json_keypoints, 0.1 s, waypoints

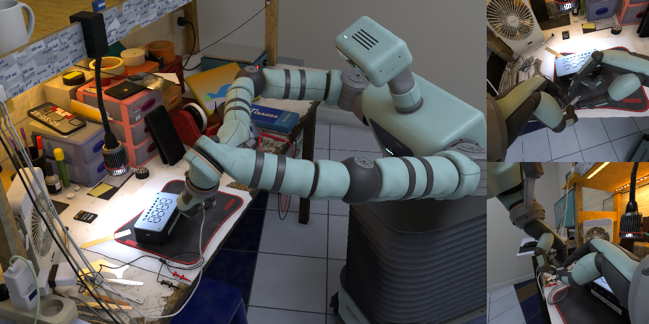R 741 63 119, 26 82 -51, 94 -8 34, 3, tips 13 27 104, 14 47 105, 6 38 53. L 740 81 103, -50 -24 -83, -85 30 43, 0, tips 14 -31 90, 16 -45 92, 5 -37 56. Camera 959 904 780, -30 -78 -55, -93 36 -2
{"right": {"points": [709.8, -35.6, 181.0, 730.3, 63.5, 115.4, 752.0, 61.6, 123.4], "thumb": [13.1, 26.9, 104.1], "index": [14.0, 47.4, 105.2], "middle": [5.6, 37.8, 53.2]}, "left": {"points": [800.4, 108.9, 202.5, 731.4, 83.6, 107.2, 748.5, 77.7, 98.5], "thumb": [14.4, -30.7, 90.3], "index": [15.6, -44.9, 92.1], "middle": [5.3, -37.1, 56.0]}}

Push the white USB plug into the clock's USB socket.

{"right": {"points": [709.7, -34.7, 181.7, 728.8, 64.5, 115.7, 753.2, 62.3, 124.6], "thumb": [13.2, 25.5, 104.1], "index": [13.0, 51.9, 105.2], "middle": [5.6, 37.3, 56.7]}, "left": {"points": [800.4, 109.3, 202.5, 731.2, 84.1, 107.2, 748.7, 78.1, 98.3], "thumb": [14.7, -33.3, 89.2], "index": [16.7, -41.2, 89.8], "middle": [5.2, -37.2, 55.8]}}
